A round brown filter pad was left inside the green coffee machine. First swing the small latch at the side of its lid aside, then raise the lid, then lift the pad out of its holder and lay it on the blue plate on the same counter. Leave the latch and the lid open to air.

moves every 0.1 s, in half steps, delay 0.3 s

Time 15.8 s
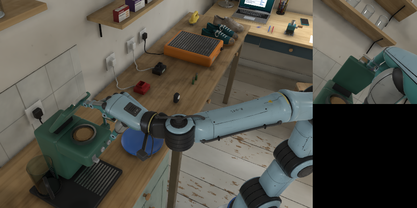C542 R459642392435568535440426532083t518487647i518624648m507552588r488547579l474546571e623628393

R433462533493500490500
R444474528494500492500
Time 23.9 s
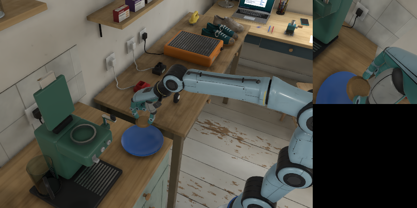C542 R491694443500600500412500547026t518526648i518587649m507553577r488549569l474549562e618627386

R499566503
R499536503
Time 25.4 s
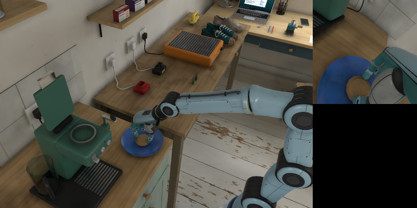C542 R490724446500600500412500547026t518526648i518587649m507553577r488549569l474549562e609628390

hold
hold
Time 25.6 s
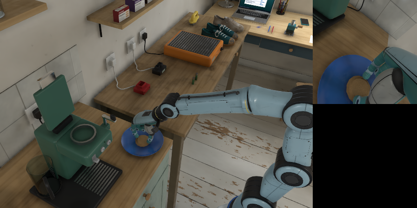C542 R490725446500600500412500547026t518526648i518587649m507553577r488549569l474549562e609628390

Rt500506499i500494499m500500501r500501500
Rt500495500i500504500m500499505r500500503l501499502
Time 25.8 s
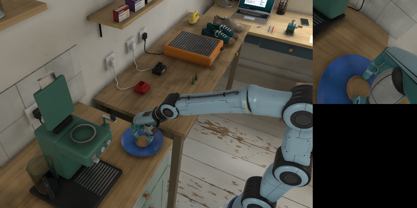C542 R490725446500600500412500547026t518526648i518587649m507553577r488549569l474549562e609627390

Rt500483500i500515500m500498509r500499504l501498507
Rt500479500i500520500m500498509r500498509l500499505
Rt500482500i500517500m500500507l500499503
Rt500492500i500507500l500500502
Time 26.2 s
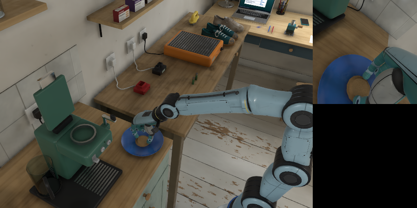C542 R490725446500600500412500547026t518526648i518587649m507553578r488550569l474548563e609627390

Rr500500502
Rl501500502
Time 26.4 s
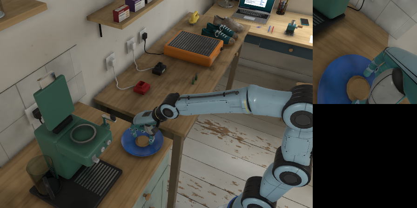C542 R490725446500600500412500547045t518512648i518600650m507551585r488548574l475547567e609627390

R500494500l501500502
R500482500
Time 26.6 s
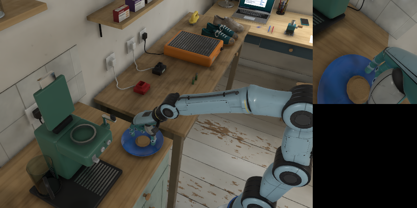C542 R490725446500600500412500547057t518505648i518607649m507551588r488548578l474547568e609627390

R500462500l500500501
R500438500
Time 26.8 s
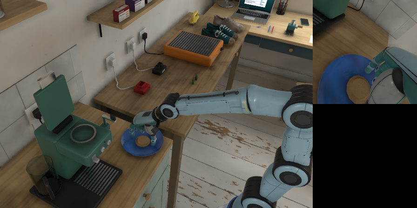C542 R490725446500600500412500547057t518504648i518607649m507552588r488548579l475547570e609627390

R511414498
R525394498
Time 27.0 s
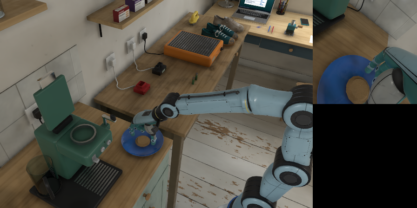C542 R490724446500600500412500547057t518504648i518607649m507552588r488548579l475547571e609627390

R545386496
R560390496
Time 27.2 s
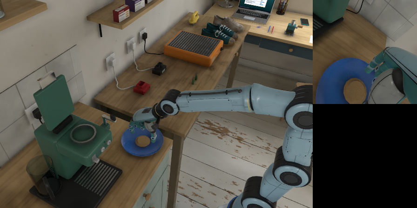C542 R490719446500600500412500547057t518504648i518607649m507552588r488548579l474547571e610627389

R562404495
R554426495
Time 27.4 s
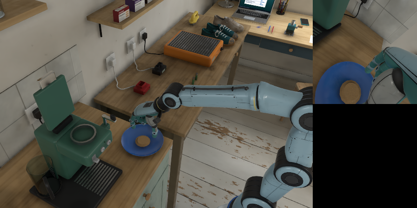C542 R492710445500600500412500548057t518504648i518607649m507552588r488548579l474547571e614627387

R538452496
R521474498
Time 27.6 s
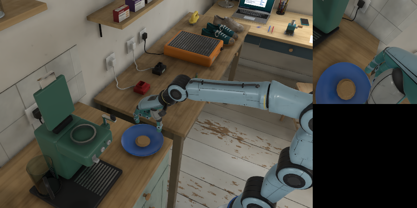C542 R497701445500600500412500548057t518504648i518607649m507552588r488548579l474547571e619627384

hold
hold
